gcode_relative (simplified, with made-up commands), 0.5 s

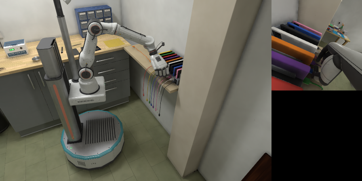R 674 -107 923, 22 4 -97, 22 -97 1, 7, tips 25 46 155, 25 88 156, 9 61 103, -14 56 92, -31 57 82. Base. Camera 240 -1273 1728, 13 78 -61, 98 -18 -1

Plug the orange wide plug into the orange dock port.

G91 G1 X-9.3 Y0.0 Z13.7 A-0.4 B0.7 C1.0 S13.5
M100 (thumb) -0.3 -1.9 -1.3
M100 (index) -0.2 1.6 0.0
M100 (middle) 0.8 1.2 1.7
M100 (ring) 0.0 -0.3 1.2
M100 (little) 0.8 -1.1 1.3
M100 (base) -0.3 0.0 0.0
